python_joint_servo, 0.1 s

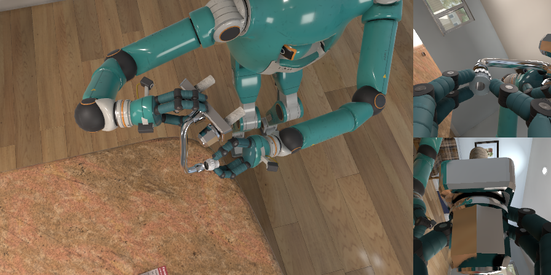R joints 20 78 44 88 -18 86 128, 393 -391 1209, 20 98 4, 1 -4 100, 43, tips 0 -31 145, 12 30 146, -12 29 146. L joints 89 3 -57 73 55 10 152, 469 -368 1070, 17 -92 34, -52 21 83, 16, tips 0 16 145, 12 -16 146, -12 -17 146. Torso joints 401. Camera 752 -471 1895, -39 10 -92, 24 97 1
right.servo_j([0.349, 1.366, 0.766, 1.536, -0.322, 1.500, 2.234])
right.gripper.move(0.043)
right.move_thumb(0.000, -0.031, 0.145)
right.move_index(0.012, 0.030, 0.146)
right.move_middle(-0.012, 0.029, 0.146)
left.servo_j([1.559, 0.052, -1.003, 1.277, 0.965, 0.166, 2.659])
left.gripper.move(0.016)
left.move_thumb(0.000, 0.016, 0.145)
left.move_index(0.012, -0.016, 0.146)
left.move_middle(-0.012, -0.017, 0.146)
torso.move(0.401)

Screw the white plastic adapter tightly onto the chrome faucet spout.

right.servo_j([0.350, 1.366, 0.766, 1.536, -0.322, 1.500, 2.232])
right.gripper.move(0.029)
right.move_thumb(0.000, 0.002, 0.132)
right.move_index(0.012, 0.003, 0.138)
right.move_middle(-0.012, 0.003, 0.138)
left.servo_j([1.560, 0.051, -1.005, 1.272, 0.964, 0.170, 2.662])
left.gripper.move(0.001)
left.move_thumb(0.000, 0.006, 0.140)
left.move_index(0.012, -0.007, 0.143)
left.move_middle(-0.012, -0.009, 0.143)
